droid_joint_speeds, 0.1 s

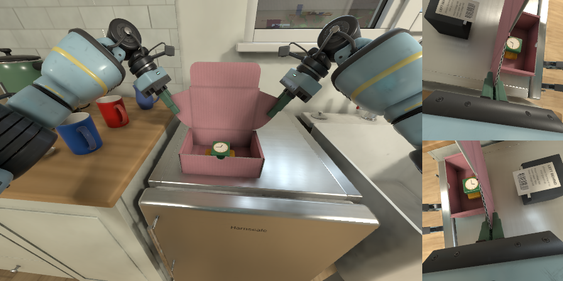R joints 131 16 -56 44 -84 102 -57, 680 -129 136, 0 53 -85, 100 1 0, 2. L joints 132 22 -61 46 -78 101 -58, 677 161 136, 0 -53 -85, -100 0 0, 2. Torso joints 253. Base. Camera 248 9 321, 82 8 -57, 10 -100 0

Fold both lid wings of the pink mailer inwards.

[-0.30, 0.55, 0.06, 1.43, -0.07, -0.44, 1.59, 1.00, -0.20, 0.58, 0.01, 1.40, -0.12, -0.54, 1.54, 0.99, 0.000, 0.000, 0.000, 0.00]
